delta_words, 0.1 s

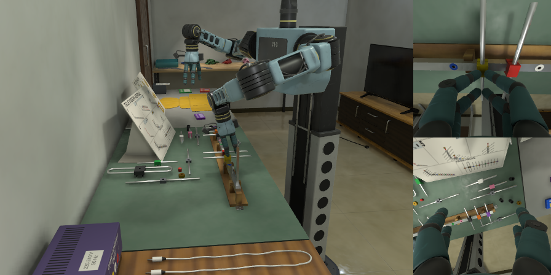R -70 268 1621, 0 100 0, 23 0 97, 112, tips 19 -66 131, 19 66 131, -19 66 131, -19 -66 131. L 92 488 1240, 24 97 2, -9 0 100, 4, tips 19 11 131, 19 -9 131, -19 -9 131, -19 8 131. Base. Camera 579, 0 33 94, 100 1 0

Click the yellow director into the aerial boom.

R left 1i500500500m500500500r500500500 L right 1 down 11 tipaway 0 close 3t500497500i500499500m500504500r500497500 B500500500
